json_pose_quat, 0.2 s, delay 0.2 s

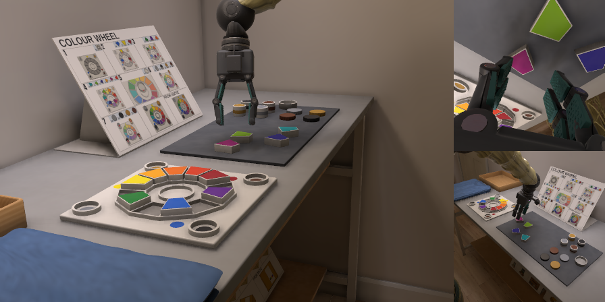R 710 -283 82, -15 28 -95, -89 -45 0, 58. Camera 143 639 343, 52 -80 -30, -85 -53 -3
{"arm": {"position": [0.710, -0.283, 0.082], "rotation": [0.084, -0.841, 0.516, 0.138], "gripper": 0.058}}

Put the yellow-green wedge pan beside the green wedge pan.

{"arm": {"position": [0.721, -0.337, 0.072], "rotation": [0.101, -0.767, 0.621, 0.124]}}
